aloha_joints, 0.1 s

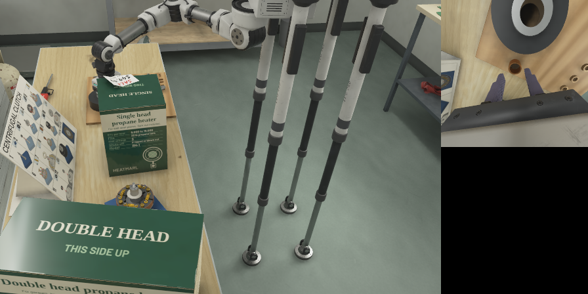R joints 53 89 -103 95 -92 77 86, 766 -53 84, 0 0 -100, -68 -73 0, 42. Torso joints 678. Base. Camera 556 1378 1035, -14 -76 -64, -99 13 6
[0.918, 1.549, -1.806, 1.659, -1.613, 1.340, 1.498, 0.38, 0.678, 0.000, 0.000, 0.000]

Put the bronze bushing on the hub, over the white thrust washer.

[0.916, 1.531, -1.827, 1.651, -1.636, 1.320, 1.500, 0.38, 0.678, 0.000, 0.000, 0.000]
